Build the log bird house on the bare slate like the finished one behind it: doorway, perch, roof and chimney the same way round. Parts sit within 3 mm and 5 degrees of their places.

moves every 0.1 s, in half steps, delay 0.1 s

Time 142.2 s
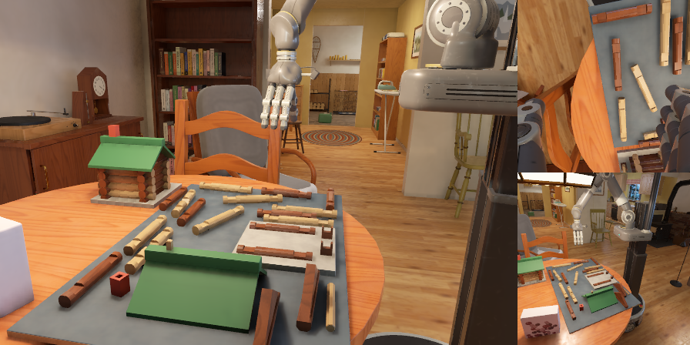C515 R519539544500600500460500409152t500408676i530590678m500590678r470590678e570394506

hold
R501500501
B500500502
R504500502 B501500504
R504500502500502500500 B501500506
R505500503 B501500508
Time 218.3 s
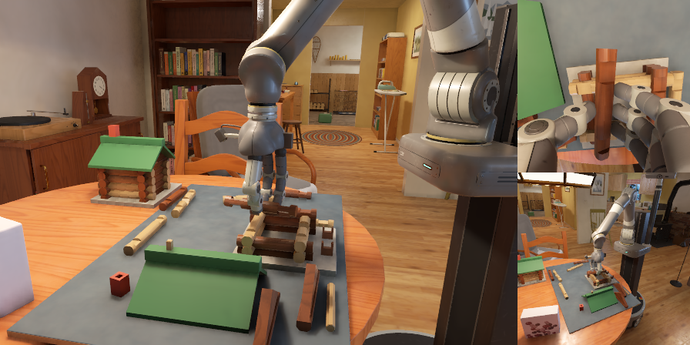C515 R501570436499600500530500595019t500478676i530520678m500521678r470521678e569431439

R531518462500484497500
R517530480
R506528492
R501518499499500501500
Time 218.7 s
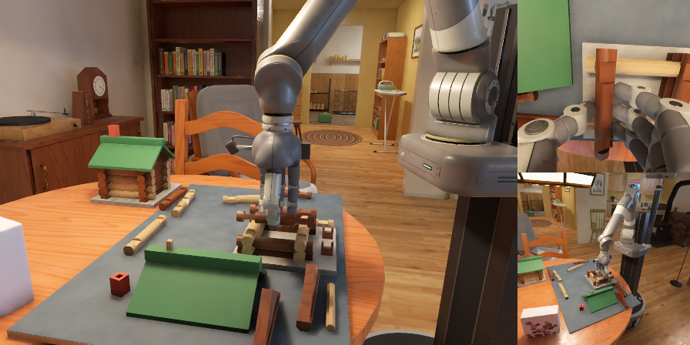C515 R508575428501600500520500598019t500478676i530520678m500521678r470521678e572430436

hold
hold
hold
R500500500
R500502500
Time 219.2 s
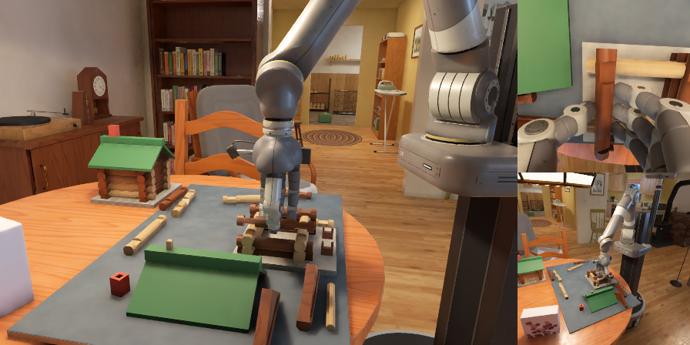C515 R508576428500600500519500598019t500478676i530520678m500521678r470521678e570431436

R499508499501502499500
R500514497504502499500
R500520497
R501520499
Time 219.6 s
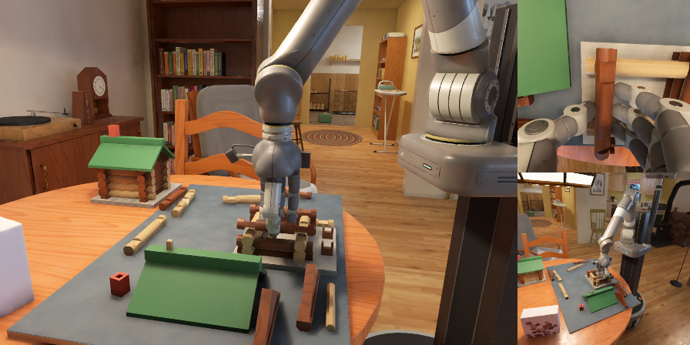C515 R508578428501600501520499598019t500478676i530520678m500521678r470521678e569432434

R500516500
R500510500500500500500t500510496i500494498m500494498r500494498
R500508500t500504499i500498500m500498500r500498500
Rt500499500i500501500m500501500r500501500
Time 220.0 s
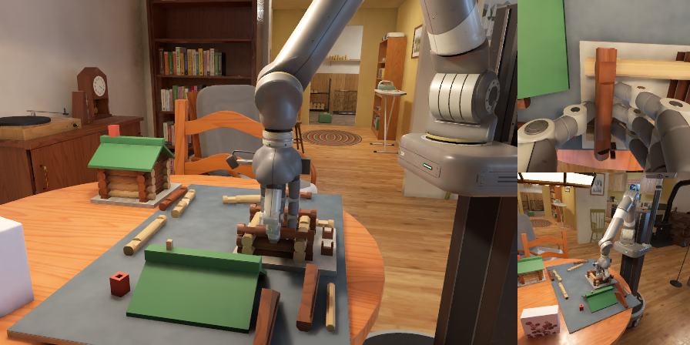C515 R508581428500600502520498598019t500478676i530520678m500520678r470521678e567434433

Rt500498500i500503500m500503500r500503500
Rt500497500i500504500m500504500r500504500
Rt500497500i500504500m500504500r500504500
R500500500t500497500
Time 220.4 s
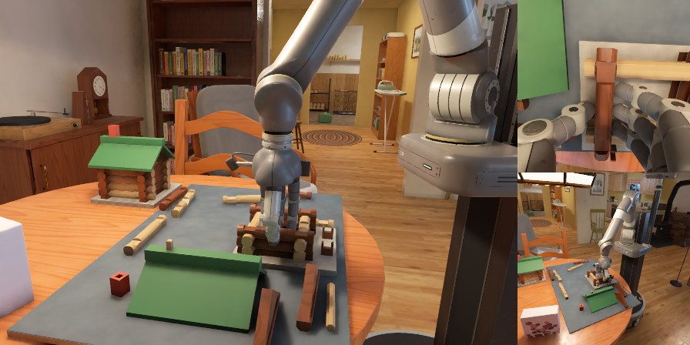C515 R508582428501600502520498598025t500475676i530523678m500523678r470524678e567434433

R500498500
R500488500t500498500
R501474501
R501458504
